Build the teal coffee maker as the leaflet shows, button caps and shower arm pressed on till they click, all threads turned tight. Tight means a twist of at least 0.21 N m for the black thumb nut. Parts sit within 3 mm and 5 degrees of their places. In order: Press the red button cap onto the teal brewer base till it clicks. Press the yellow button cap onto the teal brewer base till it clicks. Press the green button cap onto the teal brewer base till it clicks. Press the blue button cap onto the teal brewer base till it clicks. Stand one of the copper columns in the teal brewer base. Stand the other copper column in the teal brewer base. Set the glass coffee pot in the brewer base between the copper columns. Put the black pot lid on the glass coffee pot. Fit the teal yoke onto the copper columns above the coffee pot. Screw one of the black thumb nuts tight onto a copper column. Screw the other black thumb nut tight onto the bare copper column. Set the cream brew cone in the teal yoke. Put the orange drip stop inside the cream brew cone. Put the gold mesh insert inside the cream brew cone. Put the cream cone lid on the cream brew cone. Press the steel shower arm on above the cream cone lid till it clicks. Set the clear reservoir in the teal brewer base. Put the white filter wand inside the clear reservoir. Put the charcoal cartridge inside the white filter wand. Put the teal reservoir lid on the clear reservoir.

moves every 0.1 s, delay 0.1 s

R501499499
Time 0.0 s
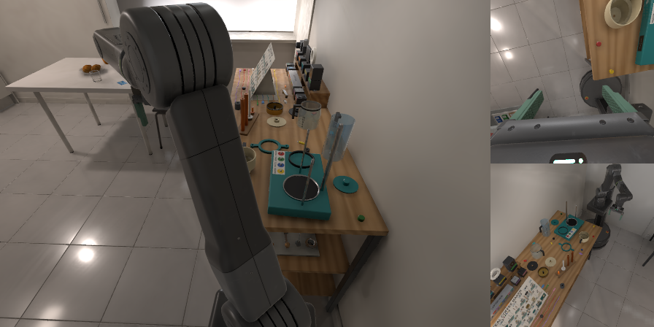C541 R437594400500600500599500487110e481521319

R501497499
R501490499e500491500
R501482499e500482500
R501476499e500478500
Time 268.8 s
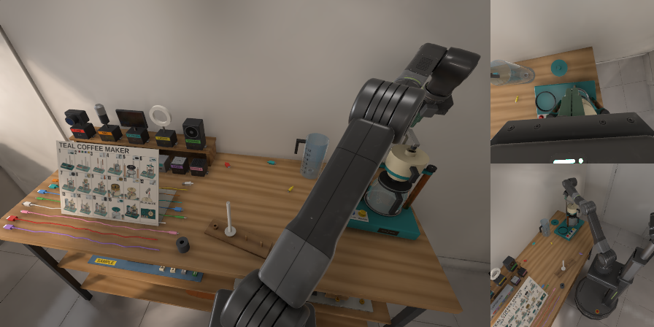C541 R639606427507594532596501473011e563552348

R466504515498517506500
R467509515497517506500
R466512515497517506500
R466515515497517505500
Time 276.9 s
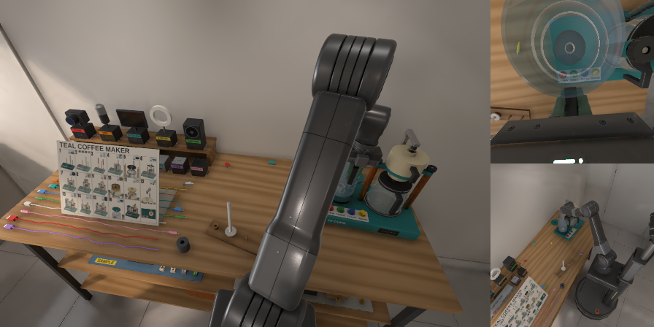C541 R591643398500600500597500477016e540533340

R499511499
R499512499500500501500
R499510499
R500508499
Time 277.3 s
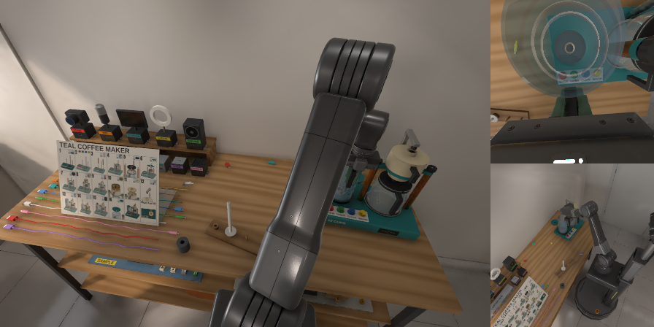C541 R591648397499600499597501477016e541535341

R499507499
R499504499
hold
hold
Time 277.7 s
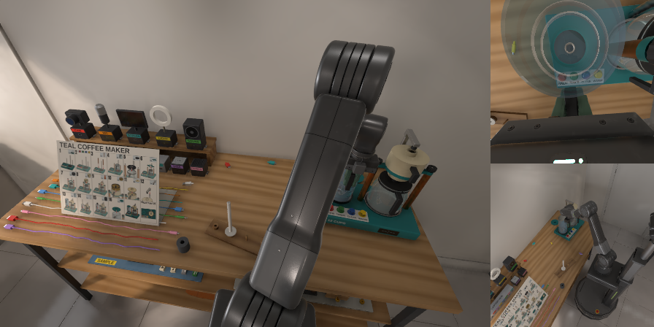C541 R591651397499600500597501477016e542536343

R499500499499500500510
hold
hold
hold
hold
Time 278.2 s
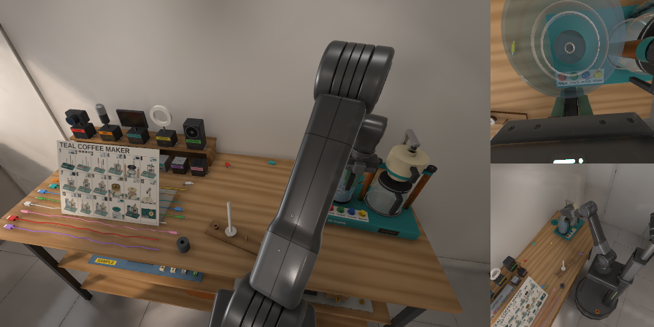C541 R591651398500600500597500477026e542536343

hold
hold
hold
R499483499
R499467499
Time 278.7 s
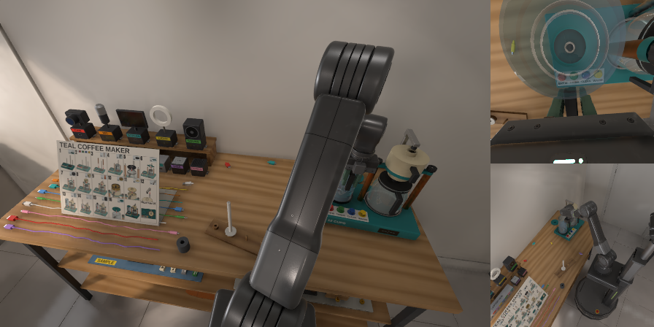C541 R591651397499600499597500477026e542536343

R498458499
R495460499
R478474495500499500500
R459491490
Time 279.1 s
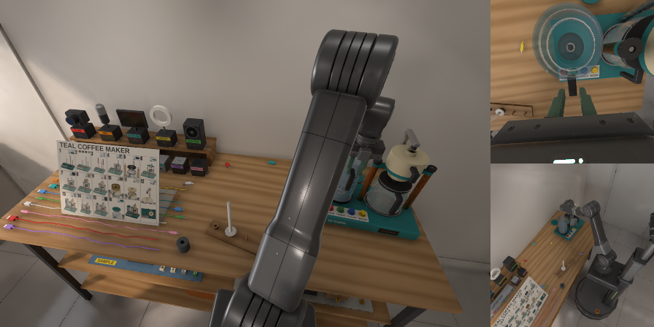C541 R590635397499600499597500477026e538530337

R449500488500499500500
R448502488500498500500
R448503488
R448503488500499500500
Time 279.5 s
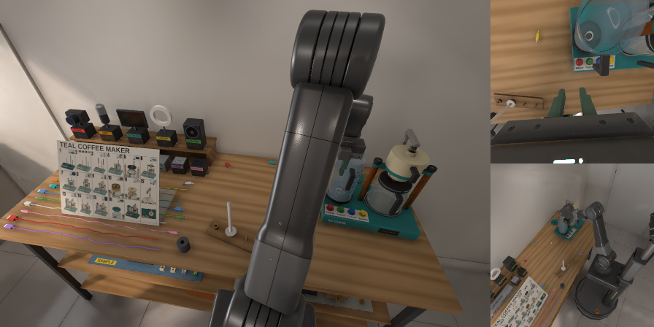C541 R571634393500600499598500479026e528523329

R449503488
R449503488501499500500
R449503488501498501500
R449503488500498501500
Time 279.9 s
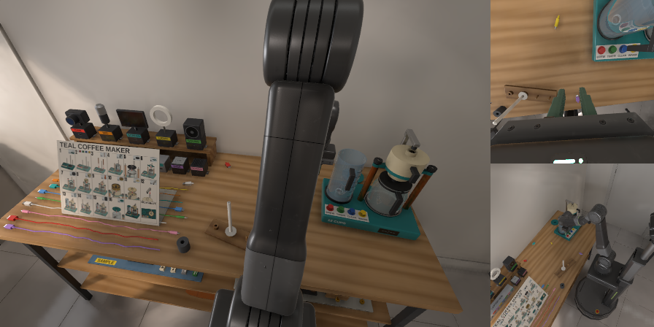C541 R548635387501600500598499480026e517519322

R449504488
R449503489500499500500
R449503488
R449503488500499501500
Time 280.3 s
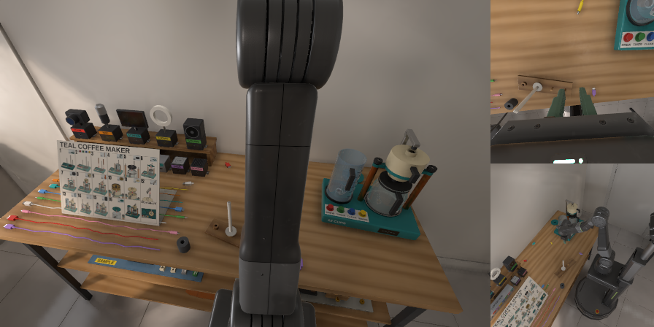C541 R525637382501600500598499482026e509516316

R450503489500498501500
R450503489
R450504489500499501500
R453504489500499501500
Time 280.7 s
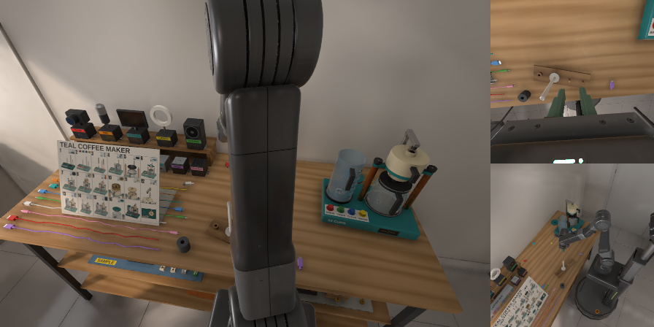C541 R503639377501600500599499484026e502515311

R463502491500499501500
R474501494
R487501497
R496500499
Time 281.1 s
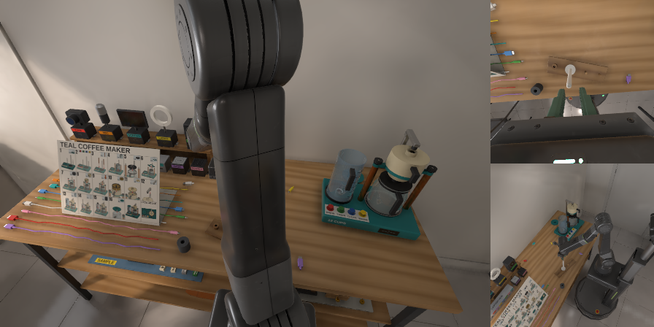C541 R487640373500600500599500486026e497515309

R500500500500499500500
hold
hold
hold
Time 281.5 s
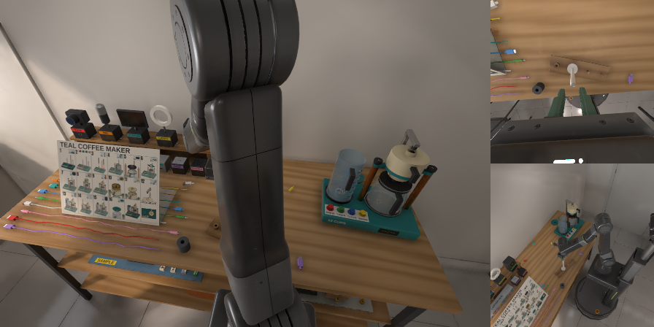C541 R485640373500600500599500486026e497515309

hold
R501499500
R502500500
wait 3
R500516500
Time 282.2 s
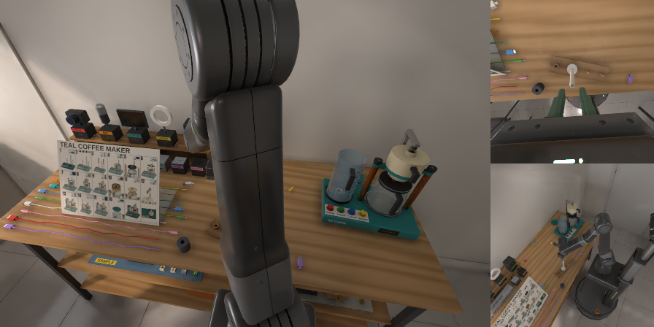C541 R486640373500600500599500486026e497515310

R500532500500501500500
R500534500
R501527499
R501515499
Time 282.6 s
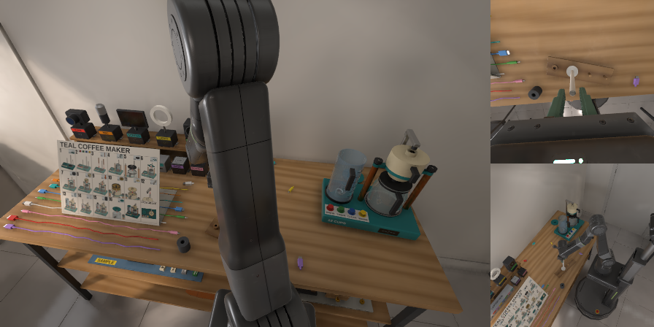C541 R486651373500600500599500486026e493518318

hold
hold
R501499499500500500474
hold
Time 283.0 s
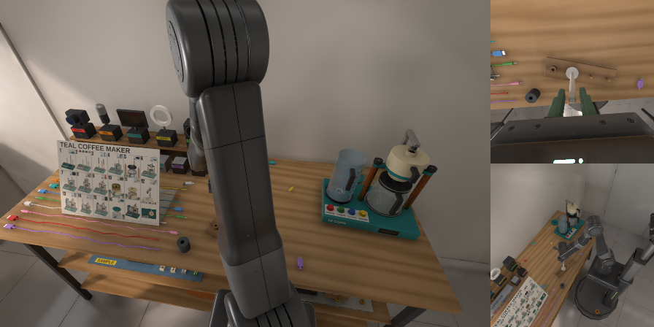C541 R486655373500600500599500486026e491520322

hold
hold
hold
hold
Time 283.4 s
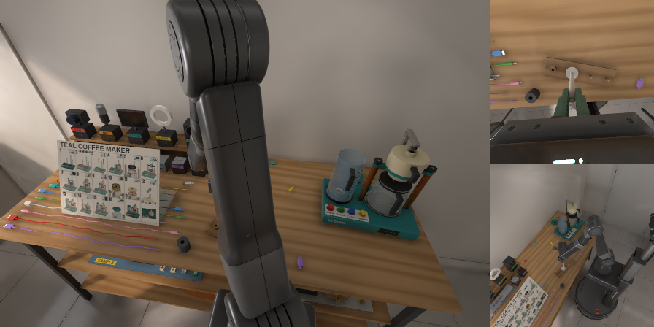C541 R486655373500600500599500486011e491520322

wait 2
R500489499
R502478500
R513473504
R524473508
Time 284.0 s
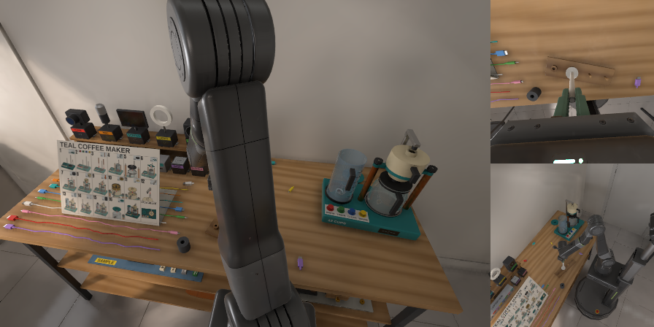C541 R486650373500600500599500486011e493518318

R534474512500501500500
R540475515
R542475516500501500500
R543475515
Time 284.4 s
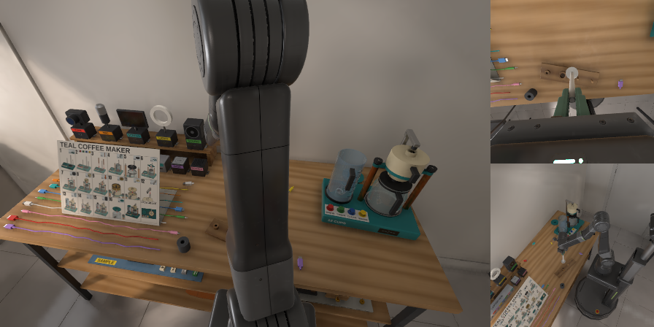C541 R499639379500600500599500485011e501515313

R543475515501501499500
R542475515
R542475515500501499500
R542475515
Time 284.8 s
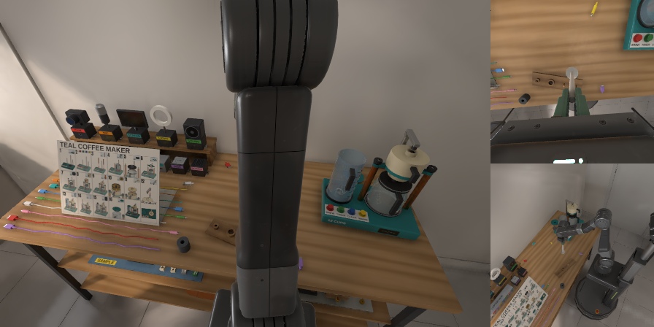C541 R518628386500600500599500484011e507515311

R541475515500501500500
R541475515500502500500
R542474515
R542474515500501499500
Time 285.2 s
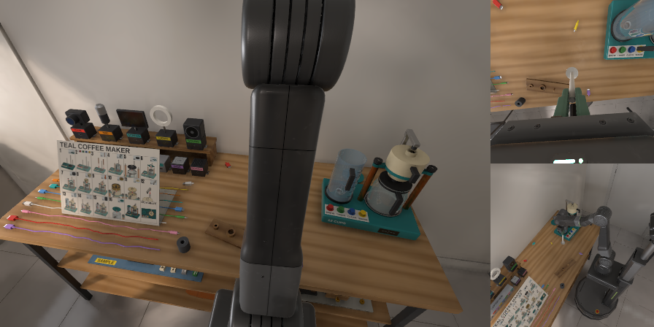C541 R537617393499600500598501482011e512516314

R541475515
R541475515500501499500
R541475515
R541475515500501500500
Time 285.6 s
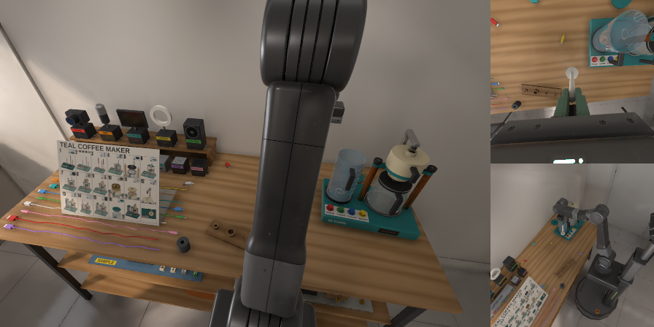C541 R555605400500600500598500480011e518518320

R542477515
R543480516500501500500
R545484516501502499500
R545488516
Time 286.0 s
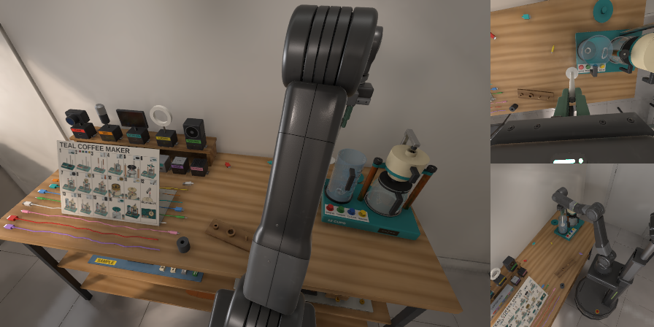C541 R574595408500600499598500479011e527523330

R544491516500501500500
R541498515500501500500
R525516509
R507533502
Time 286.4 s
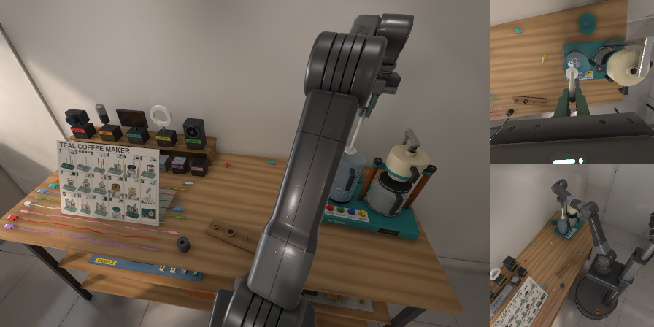C541 R595593416500600500597500477011e539535343

R498539498
R497541498
R498541499
R499541500
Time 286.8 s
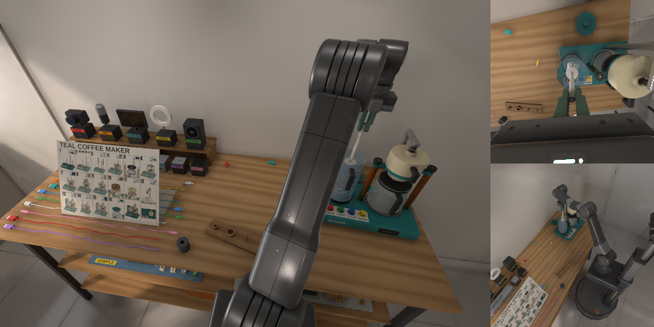C541 R596609417500600500597500477011e540535344

R499540500
R499539499
R499535499
R499528499
